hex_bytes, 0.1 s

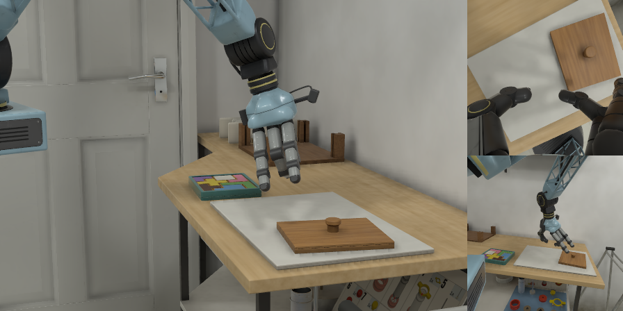R 117 328 1480, 31 95 -5, -22 2 -98, 47, tips 0 -36 158, 30 125 157, 0 34 160, -30 125 157. Camera 438, 0 19 98, 100 1 0

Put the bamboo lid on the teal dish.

8D68EF86D7687F7889B09800800800800800800800800800800800800
